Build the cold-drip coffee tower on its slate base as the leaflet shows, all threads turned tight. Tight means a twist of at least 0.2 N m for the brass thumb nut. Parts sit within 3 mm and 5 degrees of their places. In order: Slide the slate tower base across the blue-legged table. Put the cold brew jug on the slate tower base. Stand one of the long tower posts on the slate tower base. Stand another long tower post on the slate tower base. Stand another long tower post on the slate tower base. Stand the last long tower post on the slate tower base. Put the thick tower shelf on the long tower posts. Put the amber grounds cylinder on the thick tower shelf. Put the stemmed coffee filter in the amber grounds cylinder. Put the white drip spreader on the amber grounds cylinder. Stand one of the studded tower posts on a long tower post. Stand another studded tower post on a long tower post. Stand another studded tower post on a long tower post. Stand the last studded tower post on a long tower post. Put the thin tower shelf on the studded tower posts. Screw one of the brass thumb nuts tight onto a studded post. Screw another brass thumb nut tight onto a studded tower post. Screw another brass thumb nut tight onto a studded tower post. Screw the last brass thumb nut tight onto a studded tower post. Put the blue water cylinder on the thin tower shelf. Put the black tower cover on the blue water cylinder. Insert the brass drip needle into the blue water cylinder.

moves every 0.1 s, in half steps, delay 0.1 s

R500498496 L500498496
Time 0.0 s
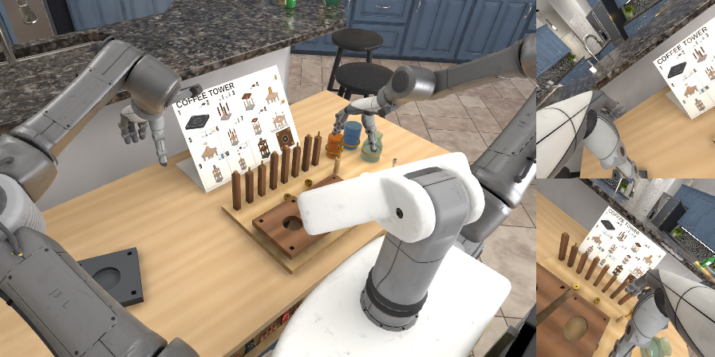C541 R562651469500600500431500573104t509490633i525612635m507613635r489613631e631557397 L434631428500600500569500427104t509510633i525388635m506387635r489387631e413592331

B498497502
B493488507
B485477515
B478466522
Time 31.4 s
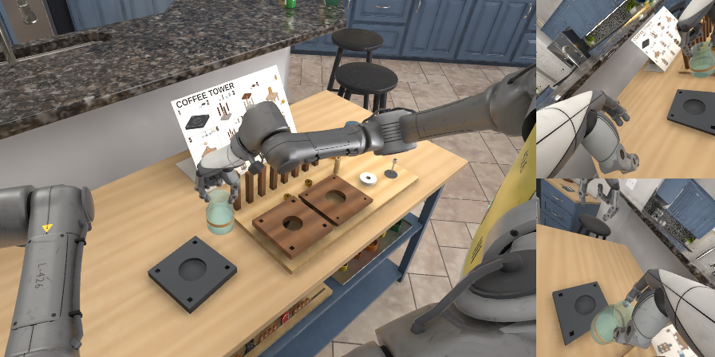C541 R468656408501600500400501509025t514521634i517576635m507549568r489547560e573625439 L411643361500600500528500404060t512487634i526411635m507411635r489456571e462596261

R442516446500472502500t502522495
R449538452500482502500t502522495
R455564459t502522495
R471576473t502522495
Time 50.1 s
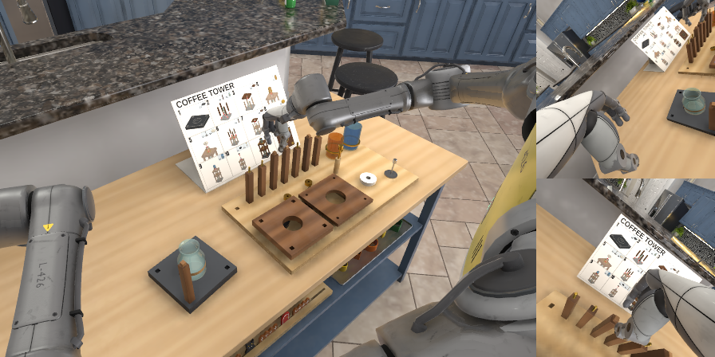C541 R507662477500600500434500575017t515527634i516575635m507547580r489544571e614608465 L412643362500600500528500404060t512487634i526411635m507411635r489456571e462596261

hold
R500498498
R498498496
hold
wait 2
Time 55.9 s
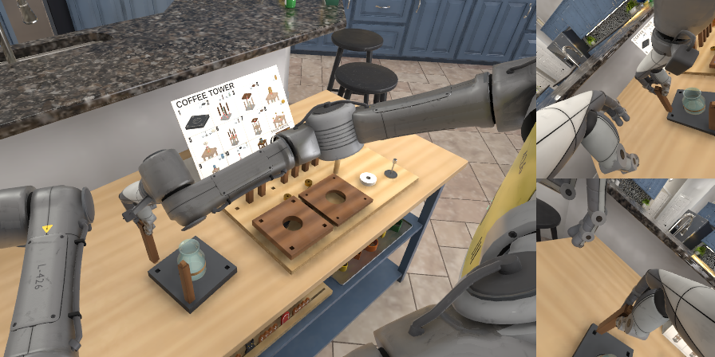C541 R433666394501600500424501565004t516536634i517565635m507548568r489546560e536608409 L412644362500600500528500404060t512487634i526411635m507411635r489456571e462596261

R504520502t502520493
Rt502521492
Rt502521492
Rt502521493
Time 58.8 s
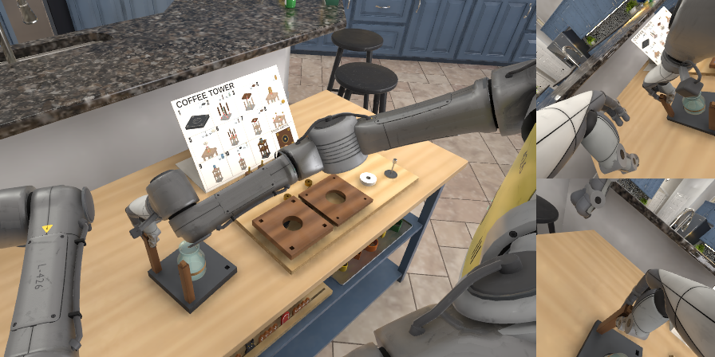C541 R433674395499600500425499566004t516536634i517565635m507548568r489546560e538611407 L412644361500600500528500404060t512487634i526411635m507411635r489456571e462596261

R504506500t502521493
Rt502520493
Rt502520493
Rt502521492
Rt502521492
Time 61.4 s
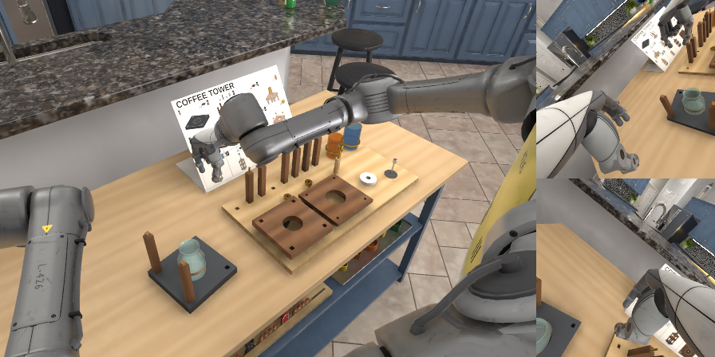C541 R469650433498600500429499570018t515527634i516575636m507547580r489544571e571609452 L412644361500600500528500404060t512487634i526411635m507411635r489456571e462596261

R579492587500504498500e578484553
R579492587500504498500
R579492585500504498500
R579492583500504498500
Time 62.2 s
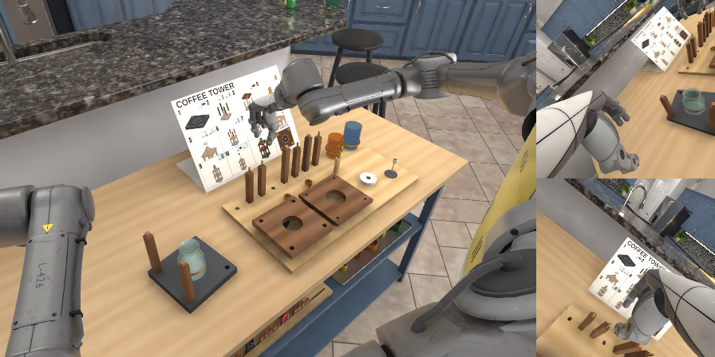C541 R502647469499600500433499574017t515527634i516575636m507547580r489544571e608600469 L412643362500600500528500404060t512487634i526411635m507411635r489456571e463596261

R576514578498504498500
R564532568500504498500
R545554545
R523562523
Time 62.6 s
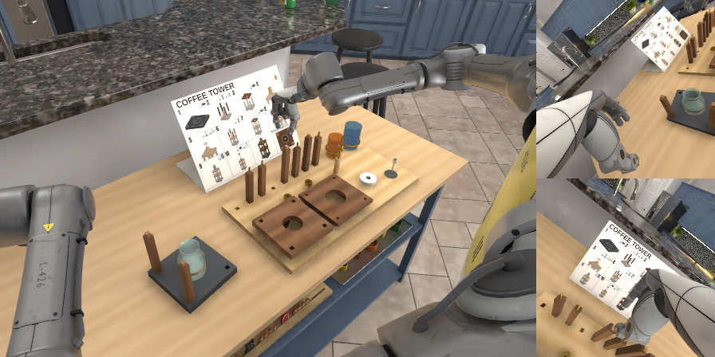C541 R515653483500600500434500575017t515527634i516575636m507547580r489544571e622598470 L412643362500600500528500404060t512487634i526411635m507411635r489456571e462596261

R510552508
R504534500
R502516498
hold
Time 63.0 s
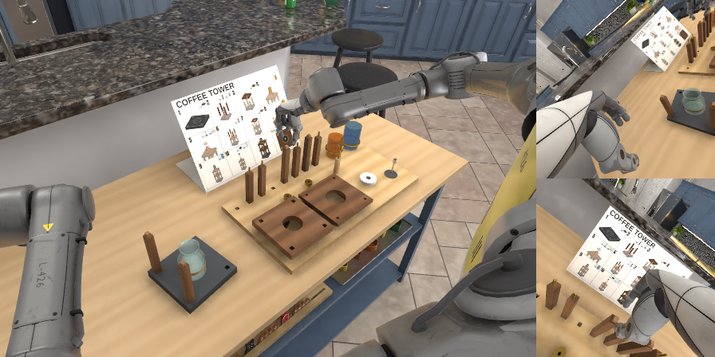C541 R516662484500600500434500575017t515527634i516575636m507547580r489544571e623602468 L412643362500600500528500404060t512487634i526411635m507411635r489456571e462596261

R502498498500500502500
hold
hold
hold
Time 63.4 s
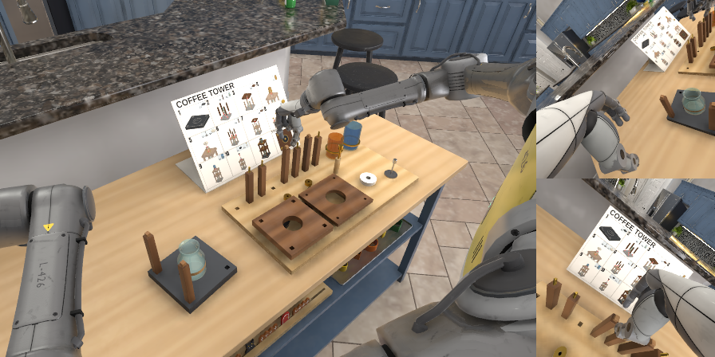C541 R516662484500600500434500575017t515527634i516575636m507547580r489544571e623603468 L412643362500600500528500404060t512487634i526411635m507411635r489456571e462596261

hold
R498498498
R498498496
hold
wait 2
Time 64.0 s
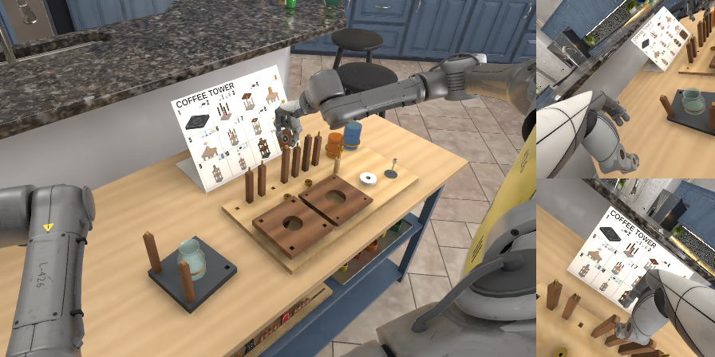C541 R516662484500600500434500575017t515527634i516575636m507547580r489544571e622603468 L412643362500600500528500404060t512487634i526411635m507411635r489456571e462596261

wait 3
R502514500
R502532500e490514494
R504544500e490520492
R504546500t500502500i500497500e492524490
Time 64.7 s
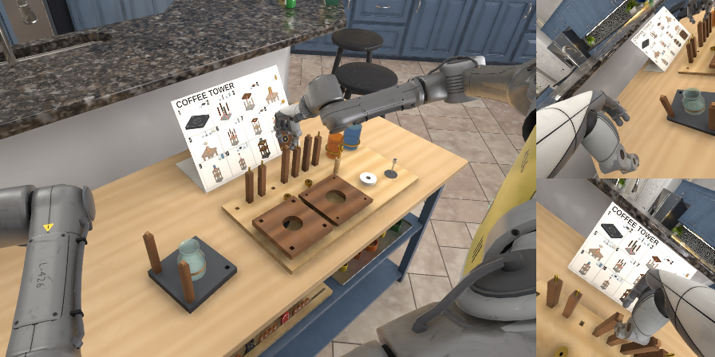C541 R516668484500600500434500575017t515527634i516575636m507547580r489544571e622605467 L412643362500600500528500404060t512487634i526411635m507411635r489456571e462596261

R504540500t501505500i500494500
R502530500i500494500
R502514498t501504500i501494500
R502504498t501504500i501494500
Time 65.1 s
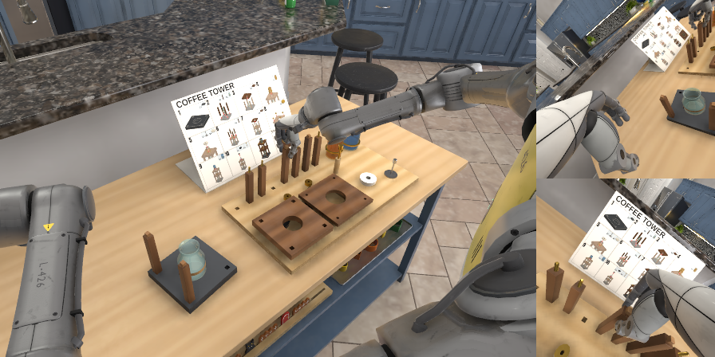C541 R516675485500600500434500575009t515532634i517568636m507547580r489544571e622609465 L412643362500600500528500404060t512487634i526411635m507411635r489456571e462596261

Rt501504500i501494500
Rt500504500i500494500
Rt500504499i500494498
Rt501513496i502487495m500500497r500500498
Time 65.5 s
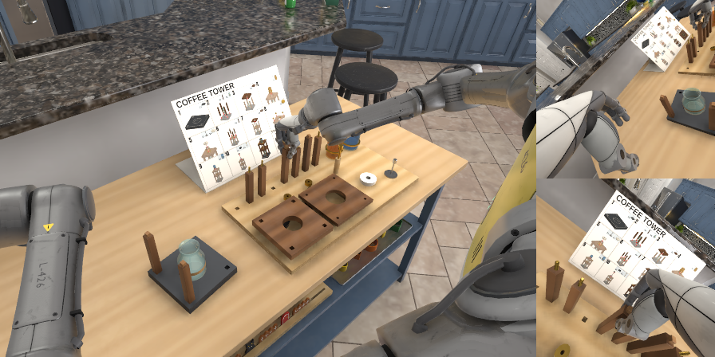C541 R516675485500600500434500575006t516533635i517564636m507547580r489544571e622609465 L412643362500600500528500404060t512487634i526411635m507411635r489456571e462596261

Rt502521492i504480491r500500497
Rt502522492i504480492m500500496r500500497
R502494498t502522493i503479492m500500497r500500497
R502474498t502521493m500500497r500500497
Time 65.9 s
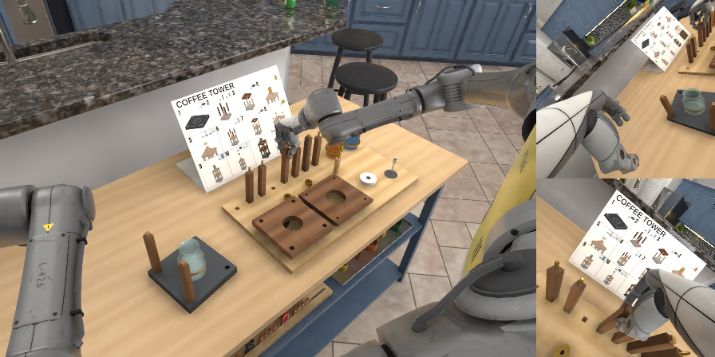C541 R516674484500600500434500575004t516535634i517563636m507547575r489544567e622609465 L412643362500600500528500404060t512487634i526411635m507411635r489456571e462596261

R502448498t502521493m500500497r500500497
R502426498t502521492m500500497r500501497
R502412500t502521492m500500497r500501497
R500406500t502521492m500500497r500501497e495448520
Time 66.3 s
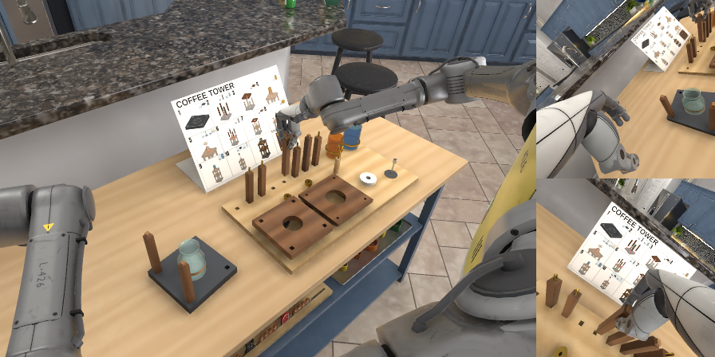C541 R516661485499600500434499575004t516535634i517563636m507547572r489545563e623602468 L412643362500600500528500404060t512487634i526411635m507411635r489456571e462596261

R500406498t502521493m500500497e493446520
R502406498t502521493m500501497r500501498e491448518
R500406496t502521493i504478491
R493410482t502521493r500501499
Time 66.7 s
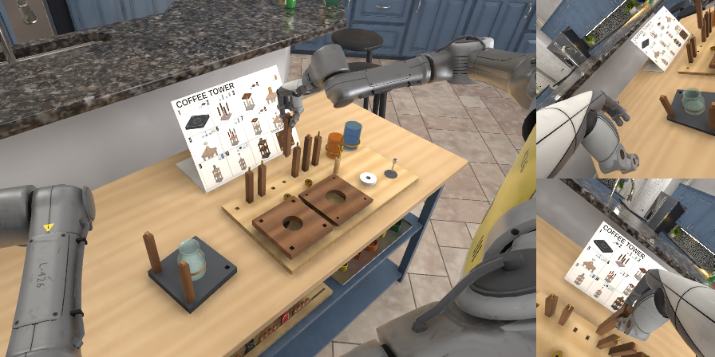C541 R516642484499600500434499575004t516535634i517563636m507548568r489546561e623591472 L412643362500600500528500404060t512487634i526411635m507411635r489456571e462596261

R485422464t502521493
R474452435500498498500t502521492
R463484413500494498500t502521492
R455508401t502521493e430530490
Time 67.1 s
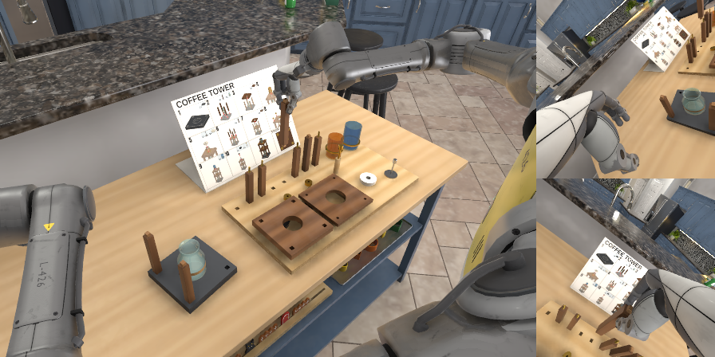C541 R511631472500600500433500574004t516535634i517563636m507549568r489546560e616590473 L412643362500600500528500404060t512487634i526411635m507411635r489456571e462596261

R455520399500494500500t502521493e426536484
R457524399500494500500t502521493e425542478
R457526399498494500500t502521493e423542474
R457526401498494500500t502521493e421538469
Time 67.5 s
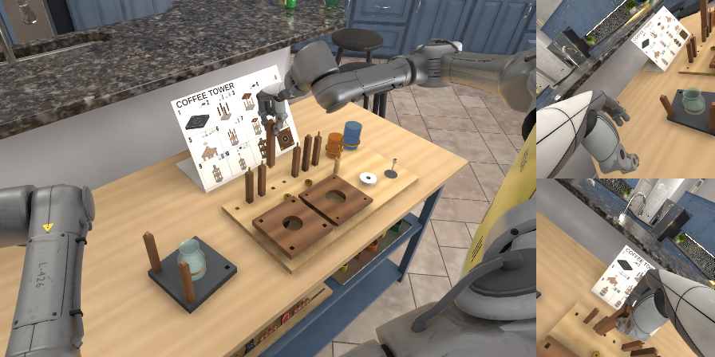C541 R501636451500600500430500571004t516535634i517563636m507549568r489546560e601598469 L412644362500600500528500404060t512487634i526411635m507411635r489456571e462596261

R457526401t501521493e421538465
R457524401500496500500t501521493e419536459
R457526399500494500500t501521492e421534455
R457526399500494500500t501521492e424532452
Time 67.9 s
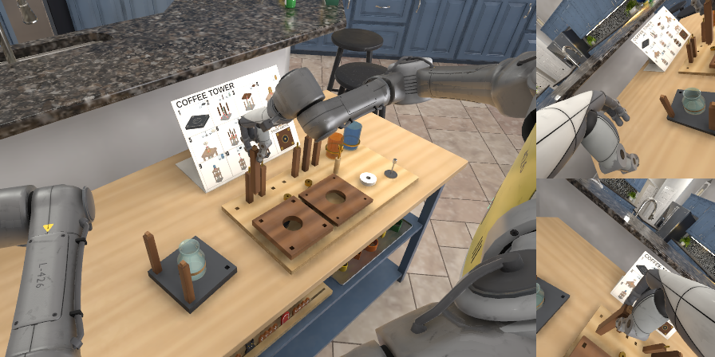C541 R491642430500600500428500569005t516535634i517563636m507549568r489546560e584605460 L412643362500600500528500404060t512487634i526411635m507411635r489456571e462596261

R457524401500494500500t501521493e424530446
R459526401500494502500t501521493e430528444
R461532405500494502500t501521493e434526442
R465550415t501521493e446530442
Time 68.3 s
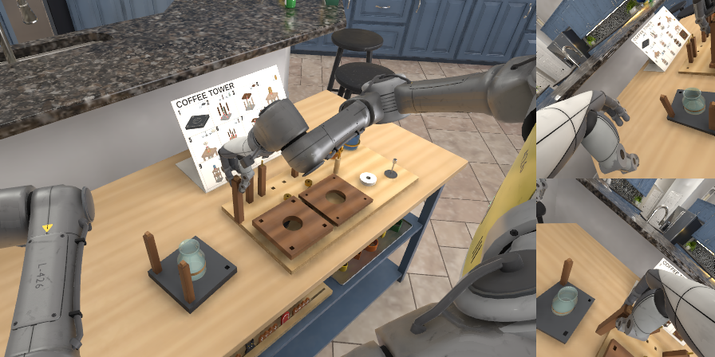C541 R480650407500600500425500566005t516535634i517563636m507549568r489546560e569611449 L412644361500600500528500404060t512487634i526411635m507411635r489456571e462596261

R470568429498496500500t501521493
R483576455t501521493
R495574480t501521493
R502560494t501521492
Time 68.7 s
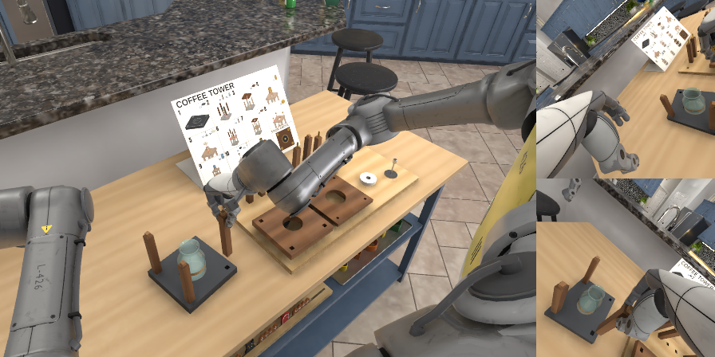C541 R476663398501600500424501565005t516535634i517563636m507549568r489546560e565619439 L412644361500600500528500404060t512487634i526411635m507411635r489456571e462596261

R504542500500500502500t501521492e506514492
R504520502t501521493
Rt501521493
R504500502t501521493
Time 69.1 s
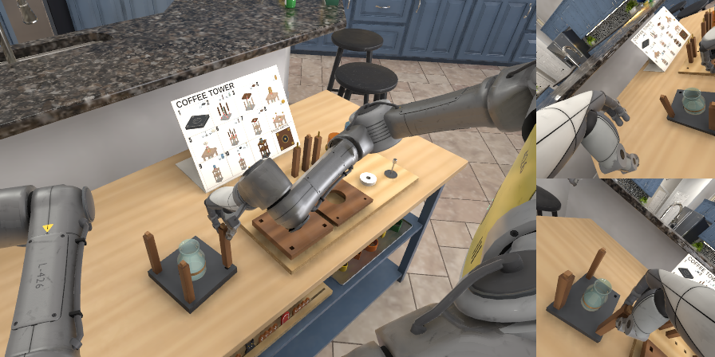C541 R477669398500600500424500565004t516535634i517563636m507549568r489546560e566621438 L412644361500600500528500404060t512487634i526411635m507411635r489456571e462596261

Rt501521493
Rt501521493
Rt501521493
R504498502t501521493
Rt501521493
R504498502t501521493
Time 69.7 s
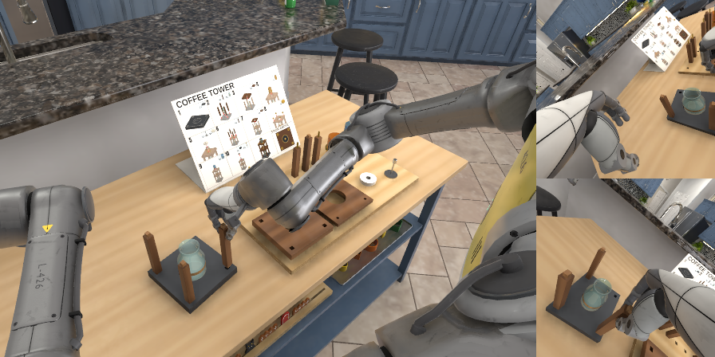C541 R477669399500600500424500565005t516535634i517563636m507549568r489546560e566621439 L412644361500600500528500404060t512487634i526411635m507411635r489456571e462596261

Rt501521493
Rt501521493
Rt501521493
Rt501521493
Rt501521493
Rt501521493
Rt501521493
Rt501521493
Rt501521493
Rt501521493
R504500500502502502500t501521493
R504506498502502504500t501521493
R506510498502502504500t501521493
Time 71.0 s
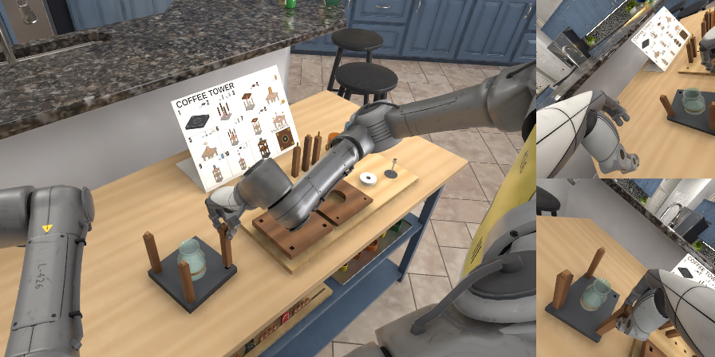C541 R477670399499600501424499565005t516535634i517563636m507549568r489546560e566621438 L412644361500600500528500404060t512487634i526411635m507411635r489456571e462596261

R504510500502502504500t501521493
R502508500t501521493
R502508500t501521493
R504510500t501521493
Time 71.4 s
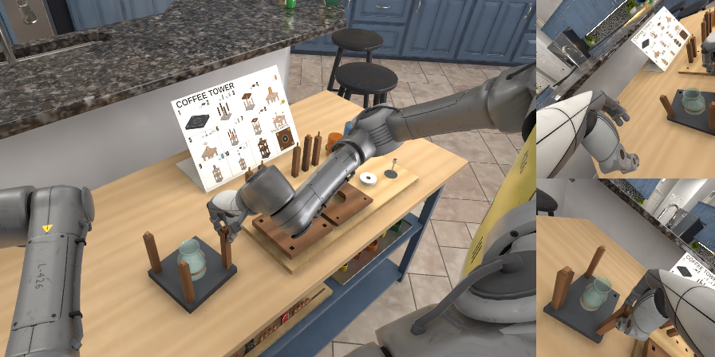C541 R477672398497600502425497566005t516535634i517563636m507549568r489546560e567623437 L412644361500600500528500404060t512487634i526411635m507411635r489456571e462596261

R504510500t501521493
R502510500t501521493
R502506502t501521493
Rt501521493
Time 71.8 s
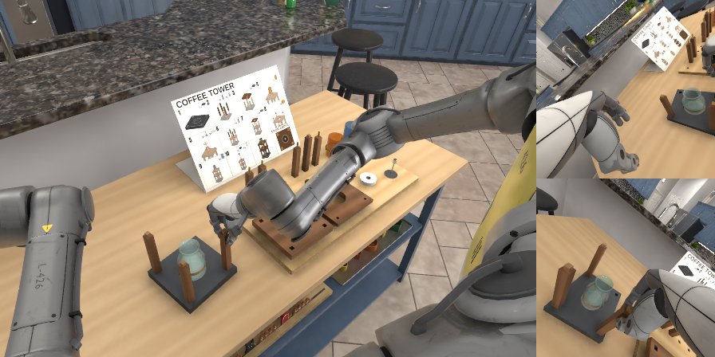C541 R477674398497600502425497566004t516535634i517563636m507549568r489546560e567624437 L412643361500600500528500404060t512487634i526411635m507411635r489456571e462596261

R504498500t501521493
Rt501521493
Rt501521493
Rt501521493
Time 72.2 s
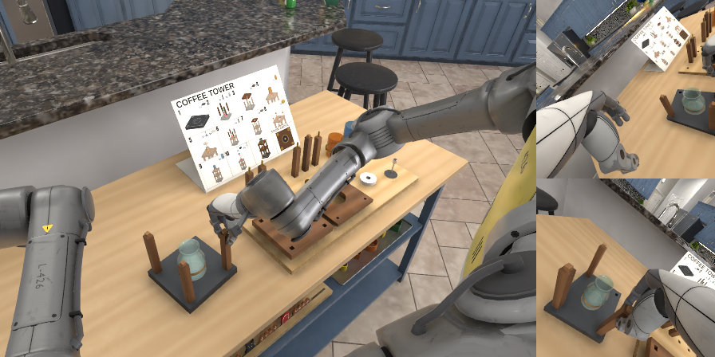C541 R477674398497600501425497566004t516535634i517563636m507549568r489546560e567624437 L412644361500600500528500404060t512487634i526411635m507411635r489456571e462596261

Rt501521493
Rt501521493
Rt500511497i502489496
R504498502t500501500i500499500
R504496502t500499500i500501500
hold
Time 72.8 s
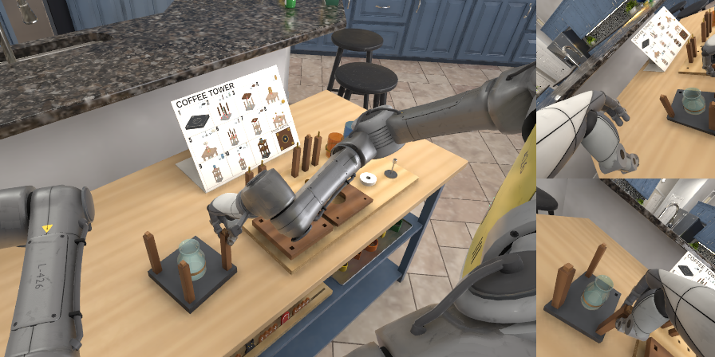C541 R477674399497600501425497566007t516533634i517565636m507549568r489546560e568624437 L412644361500600500528500404060t512487634i526411635m507411635r489456571e462596261

Rt500499500i500500499
Ri500501500
R502484500t499496500i499505500m500500501r500500501
R502462500t499493500i499510500m500501504r500498505
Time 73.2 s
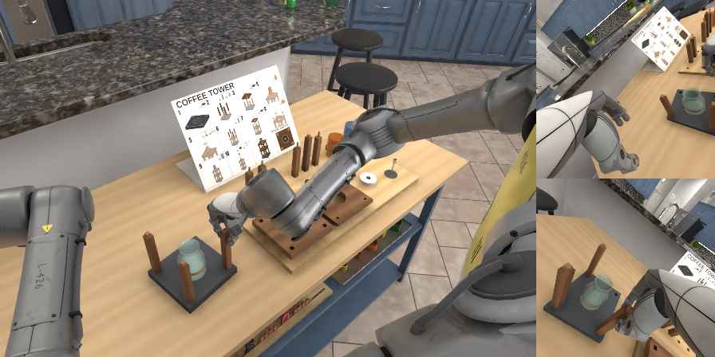C541 R477673399497600502425497566010t515531634i517567636m507549568r489546560e567623437 L412644361500600500528500404060t512487634i526411635m507411635r489456571e462596261

R506440506t499495500i499507500m500500505r500499506
R510424514t500498500m499498508r500499506e493468524
R519424531m499498506r500499506e503464534
R530436551i500501500m499501504e523468545
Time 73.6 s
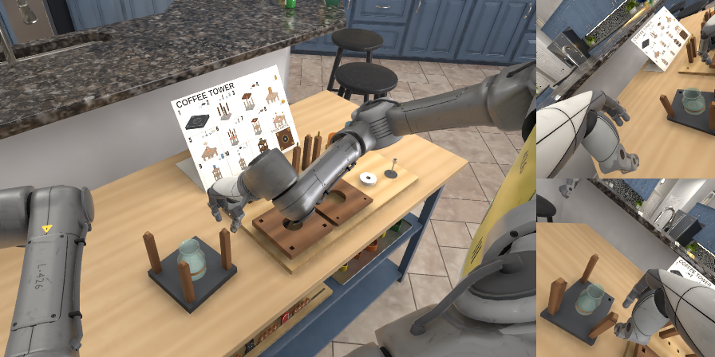C541 R479659402497600502425497566017t515527634i516574636m507547576r489544568e567618442 L412644361500600500528500404060t512487634i526411635m507411635r489456571e462596261

R542454569500502498500m500500502r500499503e542474551
R551474586500504498500m500500502e560478556
R555486594500506498500m500500502e572478556
R555490596m500500502e576478552
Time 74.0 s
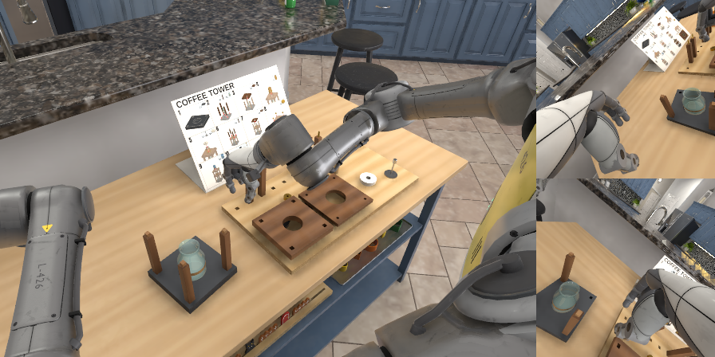C541 R488652419498600502426497568018t515527634i516575636m507547579r489543571e580613454 L412644361500600500528500404060t512487634i526411635m507411635r489456571e462596261

R555490594500504500500e580474551
R557490596500504500500
R557490596500504498500
R555492596498504498500
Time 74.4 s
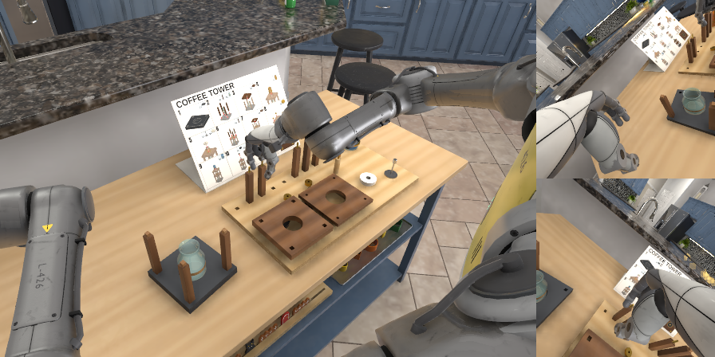C541 R500651439498600501428498570018t515527634i516575636m507547580r489543571e598607464 L412643361500600500528500404060t512487634i526411635m507411635r489456571e462596261

R555492596498504500500e577462530
R557492594500504500500e577456528
R555490594500504500500
R555490594500504500500
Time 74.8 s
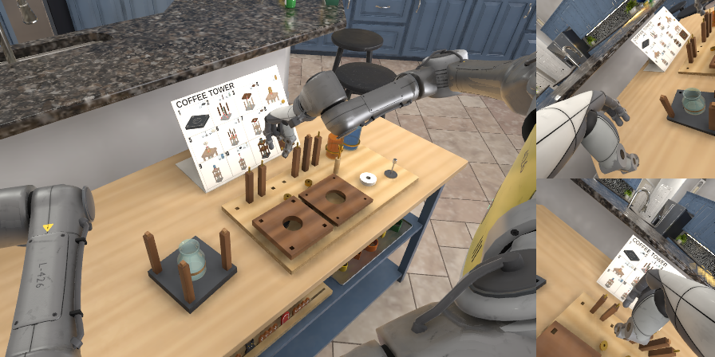C541 R511649459499600500430499572018t515527634i516575636m507547580r489543571e615599470 L412643362500600500528500404060t512487634i526411635m507411635r489456571e462596261

R555490594500504500500
R555490596500504500500
R555490596500504498500e556454508
R555490594500504498500e550454506
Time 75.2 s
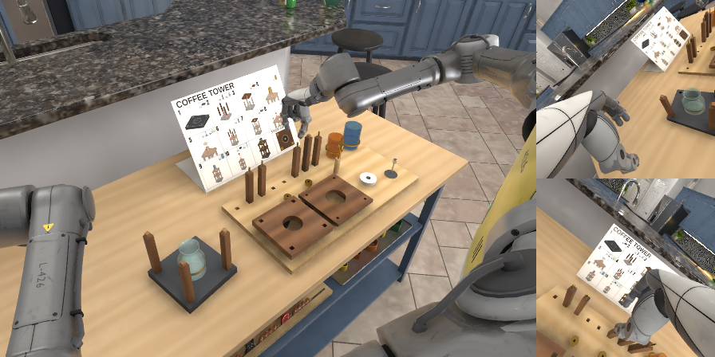C541 R522647479500600500432500573018t515527634i516575636m507547580r489543571e629590472 L412643362500600500528500404060t512487634i526411635m507411635r489456571e462596261

R555500590500504500500e546464501
R551520586500504500500e538484497
R542540569502504500500e524504495
R527556545e506522494
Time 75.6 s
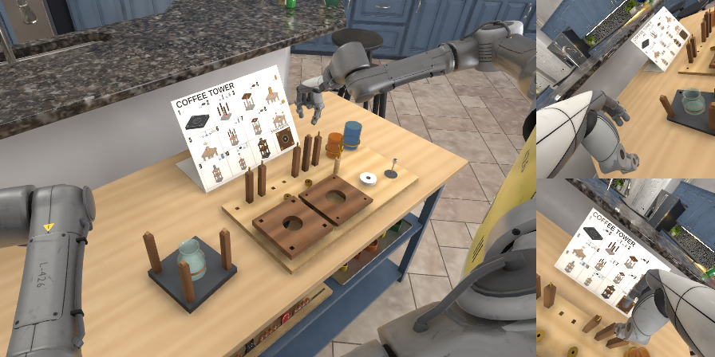C541 R533651497500600500434500575018t515527634i516575636m507547580r489543571e638585472 L412643362500600500528500404060t512487634i526411635m507411635r489456571e462596261

R513558520
R504546504
R502528498
hold
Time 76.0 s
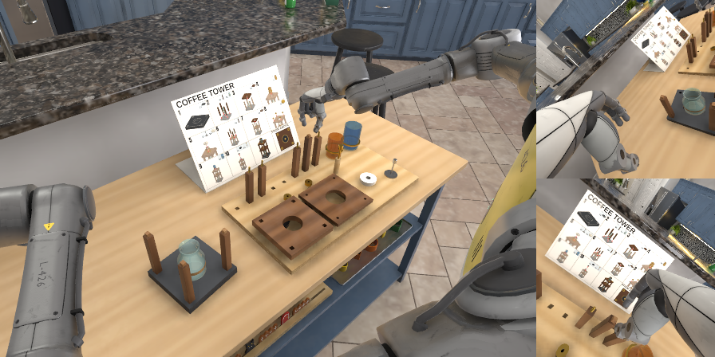C541 R534662500500600500434500575018t515527634i516575636m507547580r489543571e638590470 L412643362500600500528500404060t512487634i526411635m507411635r489456571e462596261

R502500496
hold
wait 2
R500498498
R498496496
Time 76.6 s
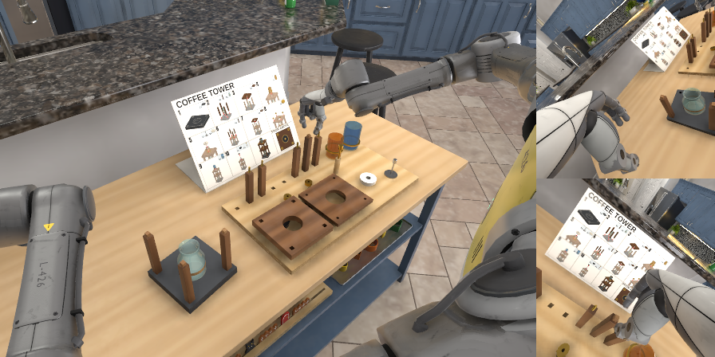C541 R534662500500600500434500575018t515527634i516575636m507547580r489543571e638590470 L412643362500600500528500404060t512487634i526411635m507411635r489456571e462596261

hold
hold
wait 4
R500516498
R500534498
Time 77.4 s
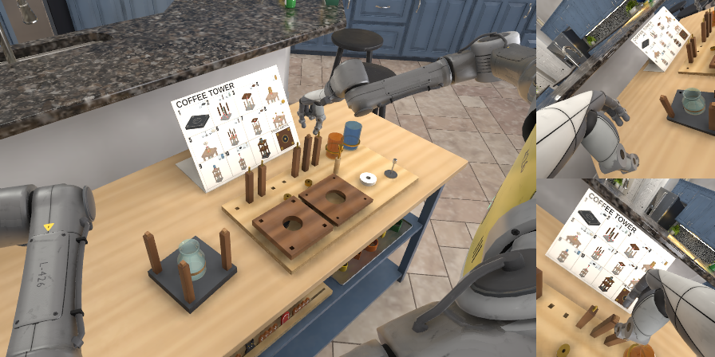C541 R534662500500600500434500575018t515527634i516575636m507547580r489543571e638591470 L412643362500600500528500404060t512487634i526411635m507411635r489456571e462596261

R502546498
R504548500t501502500i500497500
R502540498t501506500i500493500
R502530498
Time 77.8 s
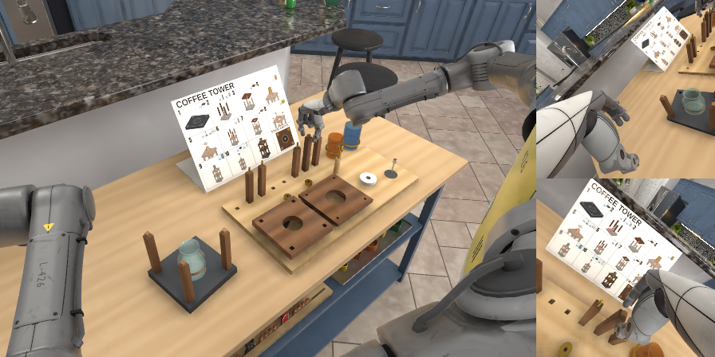C541 R534672500500600500434500575016t515528634i516574636m507547580r489543571e637598468 L412643362500600500528500404060t512487634i526411635m507411635r489456571e462596261

R502516498t501505500i500493500
Rt501504500i501493500
Rt501504500i501493500
Rt500500499i500496499
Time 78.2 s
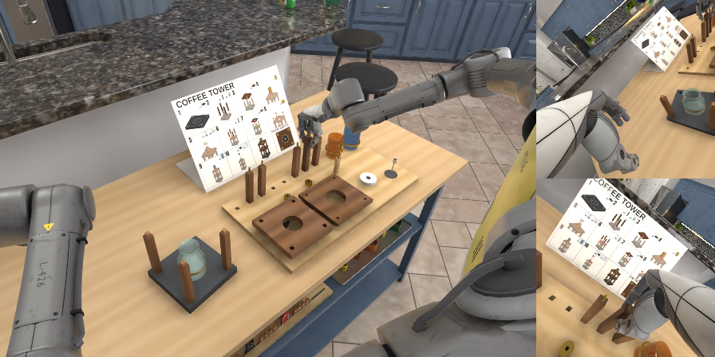C541 R534675500500600500434500575006t516534635i517565637m507547580r489543571e636599468 L412643362500600500528500404060t512487634i526411635m507411635r489456571e462596261

Rt501508498i501491497m500500499r500500499
Rt502517495i503484494m500500496r500500497
Rt503524492i504480492
Rt502522492m500500497r500500497
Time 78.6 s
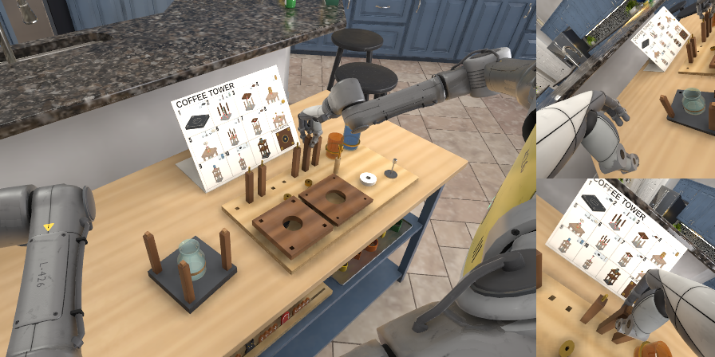C541 R534675500500600500434500575004t516534634i518563636m507547578r489543569e636599468 L412643362500600500528500404060t512487634i526411635m507411635r489456571e462596261

R502494498t502522492i502478491m500500497r500500497
R502474498t502522493i502478491m500500497r500500497
R500448498t502521493m500500497r500500497
R500424498t502522492m500500497r500501497e501450516
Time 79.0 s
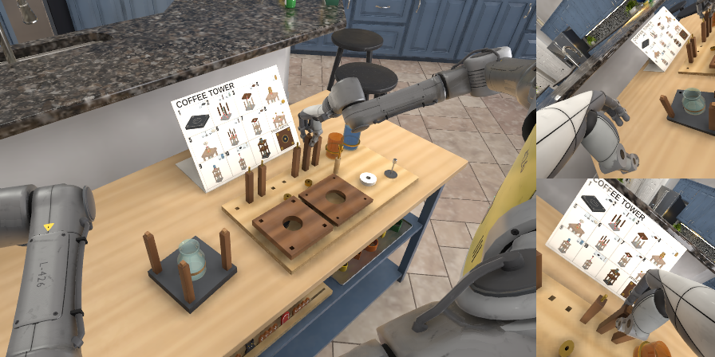C541 R534672500500600500434499575004t516535634i517563636m507547574r489543565e637596469 L412643362500600500528500404060t512487634i526411635m507411635r489456571e462596261

R502410498498500500500t502522492m500500497r500501497
R502402498t503522492m500500497r500501497
R500402496t503522492m500500497r500501498
R496404494t503522492m500501498
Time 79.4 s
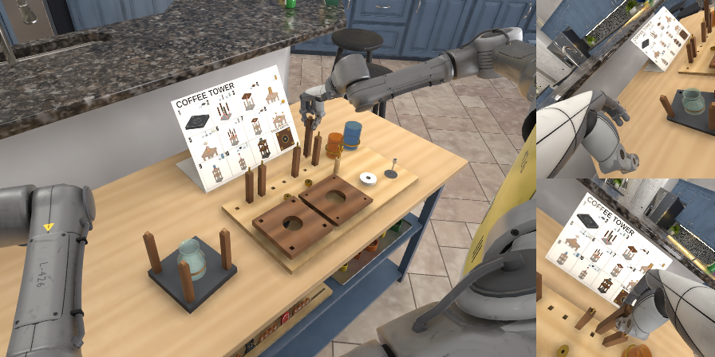C541 R534653500499600500434500575004t516535634i519563636m507547570r489545562e639584471 L412643362500600500528500404060t512487634i526411635m507411635r489456571e462597261

R488408486t503522493m500501498r500502499
R473422469
R456438451500498500500
R436462434500496500500e432510510
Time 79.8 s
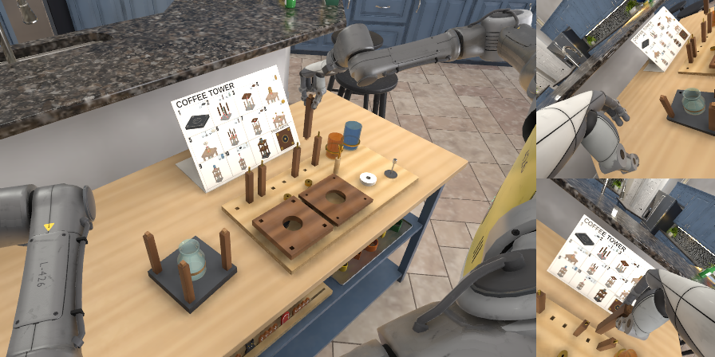C541 R530636496499600500434500575004t516535634i519563636m507548568r489547560e636578473 L412643362500600500528500404060t512487634i526411635m507411635r489456571e462597261

R424484422500494498500
R421498417
R421502415500496500500
R421502415500496500500
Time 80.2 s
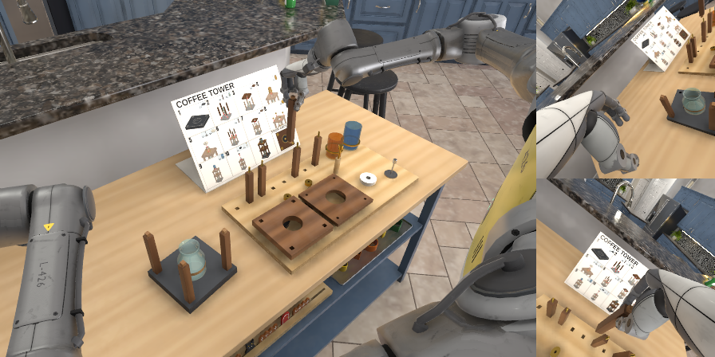C541 R514633480500600500432500573004t516535634i519563636m507548568r489547560e619585474 L412644362500600500528500404060t512487634i526411635m507411635r489456571e462596261

R423500417500494500500
R423500417e400526483
R421502417500496502500e401524477
R421502415500496502500e399522471
